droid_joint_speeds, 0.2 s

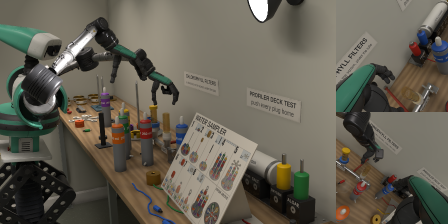R joints 33 110 19 124 110 -85 38, 354 -297 386, 0 0 -100, 100 0 0, 96, tips 15 -12 123, 21 106 124, 4 106 125, -13 107 122, -28 104 102. L joints 118 0 -97 68 86 -63 47, 557 -166 247, 1 -2 -100, -89 45 -2, 63, tips 15 -8 124, 24 -86 125, 6 -85 126, -10 -40 66, -22 -39 59. Torso joints 251. Base. Camera -132 -1788 623, 39 89 -23, 91 -41 -4

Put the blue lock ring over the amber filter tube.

[0.00, -0.01, -0.01, 0.01, -0.01, 0.00, 0.00, 0.00, 0.000, 0.000, 0.000, 0.000, 0.000, 0.000, 0.000, 0.000, 0.000, 0.000, 0.000, 0.000, 0.000, 0.000, 0.000, 0.28, 0.33, -0.06, 0.24, -0.06, -0.39, 0.97, 0.34, 0.000, 0.000, 0.000, 0.000, 0.000, 0.000, 0.000, 0.000, 0.000, 0.000, 0.000, 0.000, 0.000, 0.000, 0.000, 0.004, 0.000, 0.000, 0.00]
